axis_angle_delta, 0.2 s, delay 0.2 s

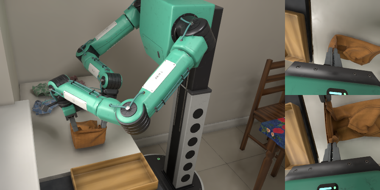R 410 116 901, 21 12 -97, 1 -99 -13, 3. L 535 110 905, -21 15 -97, 0 -99 -15, 3. Base. Camera 680 1107 1633, -36 -79 -49, -92 38 7

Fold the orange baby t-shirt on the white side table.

right position: -0.3 -4.3 1.4; rotation: 1.00 -0.04 -0.01 3.7; gripper: 0.2
left position: -0.3 -4.5 1.6; rotation: 1.00 -0.04 -0.04 4.0; gripper: 0.2
base: 0.0 0.0 0.0
